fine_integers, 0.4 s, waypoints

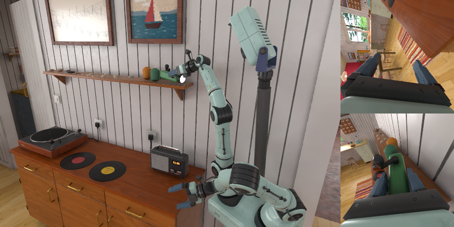R -17 -565 664, 14 -92 -36, -99 -15 0, 54. L 232 -222 113, 66 -63 -41, -30 28 -91, 94. Camera 780 480 863, -56 -76 -32, -80 59 0
-1730,-56539,66380,16101,-13783,11015,5383,23193,-22230,11331,-9216,21350,-13860,9362

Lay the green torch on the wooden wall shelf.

-4366,-57078,64580,15782,-14903,10007,4385,23268,-22231,11313,-9239,21318,-13825,9362
